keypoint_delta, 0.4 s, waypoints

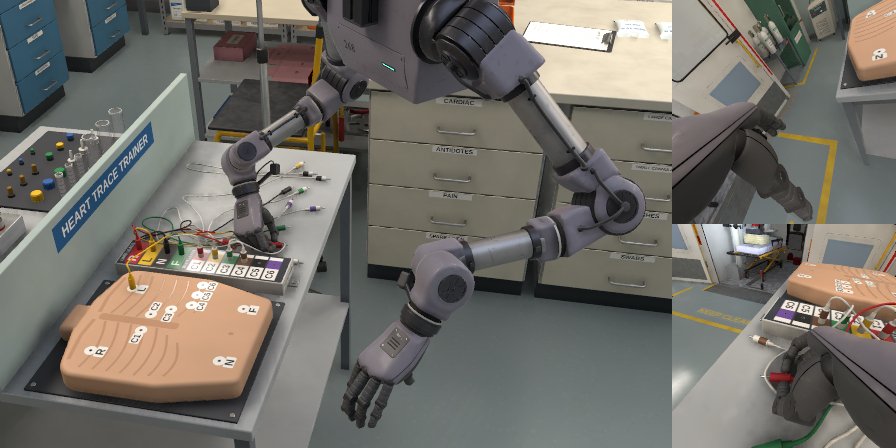R -152 1044 1453, 48 88 -1, -21 11 -97, 4, tips 16 33 106, 22 60 107, 5 44 69, -11 40 61, -27 38 55. L 64 904 854, 0 100 0, 83 0 55, 96, tips 15 12 123, 26 -105 124, 5 -106 125, -16 -106 122, -40 -102 103. Base. Camera 1044, 0 56 83, 100 1 0

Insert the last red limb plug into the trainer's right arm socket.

R496501498503498511499501491t499492503i501508503m500500505r500500504l500500504 B500500500
